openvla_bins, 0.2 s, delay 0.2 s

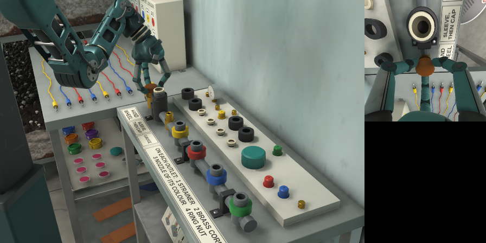R -97 -108 1282, 5 87 48, -98 -5 19, 34, tips 0 -25 151, 21 12 151, -23 13 151. Base. Camera 1468, -5 -87 -48

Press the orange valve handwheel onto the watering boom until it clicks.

128 133 131 128 128 128 33 128 128 128 128 128 128 128 128 128 128 128 128
